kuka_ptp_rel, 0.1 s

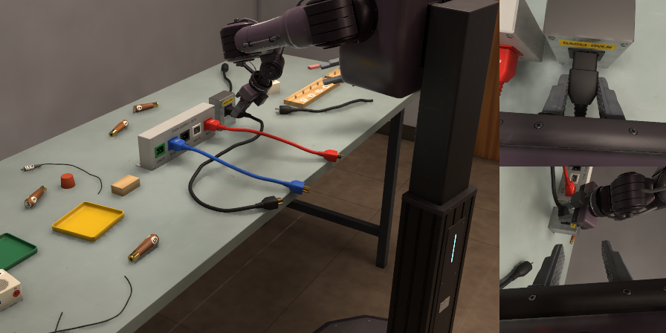R joints 12 89 -64 117 21 25 -42, 432 -217 183, 60 77 -22, 1 27 96, 46. L joints 70 2 -97 61 -58 -47 152, 613 -17 65, 56 13 -82, 22 -98 -1, 33. Torso joints 843. Base. Camera -764 1279 834, 64 -62 -45, -70 -71 0

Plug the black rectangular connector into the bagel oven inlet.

R: PTP_REL {A1 0.02, A2 -0.03, A3 0.02, A4 -0.01, A5 -0.05, A6 -0.03, A7 -0.01}
L: PTP_REL {A1 0.12, A2 -0.12, A3 -0.02, A4 -0.80, A5 0.49, A6 0.48, A7 -0.75}
L: GRIP(0.0)
